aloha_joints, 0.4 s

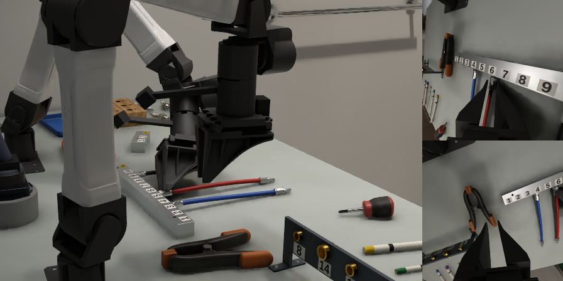R joints 19 -1 106 76 90 23, 267 -210 919, -2 0 -100, 8 100 0, 21. L joints 35 22 115 26 50 42, 269 -12 824, -20 -65 -73, -8 75 -65, 20. Camera -97 -1124 1278, 36 88 -30, 93 -37 2
[0.619, 0.383, 2.012, 0.453, 0.868, 0.734, 0.26, 0.328, -0.013, 1.847, 1.323, 1.564, 0.406, 0.28]

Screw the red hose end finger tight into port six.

[0.764, 0.622, 1.459, 1.119, 1.270, 0.844, 0.26, 0.328, -0.013, 1.847, 1.323, 1.564, 0.406, 0.28]
